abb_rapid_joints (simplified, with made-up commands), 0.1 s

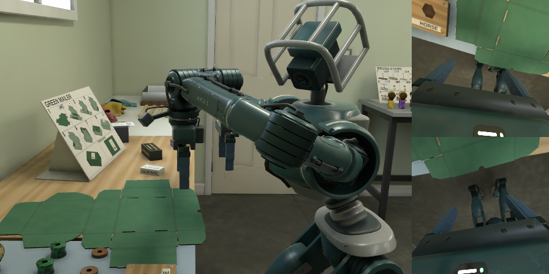R joints 112 8 -79 108 116 -96 103, 286 40 160, 0 0 -100, 0 -100 0, 110. L joints 118 47 -93 106 114 -101 61, 409 192 170, 0 0 -100, 0 -100 0, 110. Torso joints 271. Base. Camera 462 1113 481, -11 -97 -23, -99 11 2
T_ROB_R: MoveAbsJ [112.4,8.1,-78.9,107.5,115.6,-96.1,103.0], v10, fine, tool0;
T_ROB_R: g_MoveTo 109.8;
T_ROB_L: MoveAbsJ [118.3,46.7,-93.4,105.9,113.7,-100.8,60.9], v10, fine, tool0;
T_ROB_L: g_MoveTo 110.0;
Set_torso [270.7];
Set_base [0.0,0.0,0.0];

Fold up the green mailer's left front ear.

T_ROB_R: MoveAbsJ [110.7,10.7,-80.0,107.9,113.8,-96.2,100.4], v150, fine, tool0;
T_ROB_R: g_MoveTo 71.9;
T_ROB_L: MoveAbsJ [117.1,44.9,-93.6,107.0,113.1,-99.0,63.2], v80, fine, tool0;
T_ROB_L: g_MoveTo 71.1;
Set_base [-0.1,-0.1,0.0];
